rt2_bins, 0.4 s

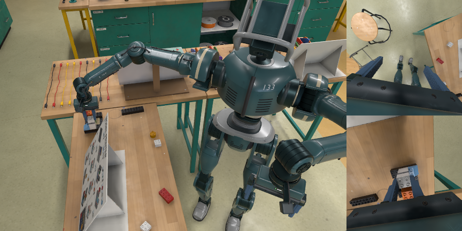R 269 -722 94, 0 0 -100, 62 -79 0, 31. L 530 160 371, 0 0 -100, 0 -100 0, 110. Base. Camera 969 69 1044, -66 -30 -69, -43 90 1

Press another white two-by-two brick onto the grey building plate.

0 127 129 123 128 128 128 255 128 128 128 128 128 128 0 128 128 128
